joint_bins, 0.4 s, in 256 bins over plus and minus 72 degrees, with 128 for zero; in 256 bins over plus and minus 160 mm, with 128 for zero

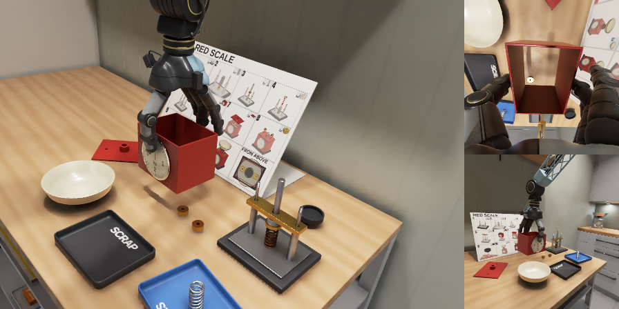R joints 23 36 6 97 -5 46 10, 721 -220 153, 1 0 -100, 91 -41 1, 104, tips 0 -66 176, 30 97 176, 0 61 179, -30 95 176. Torso joints 516. Camera 72 -541 514, 84 25 -49, 34 -94 9

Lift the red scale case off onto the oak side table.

123 134 127 128 127 122 133 148 128 128 128 128 128 128 128 128 128 128 128 128 128
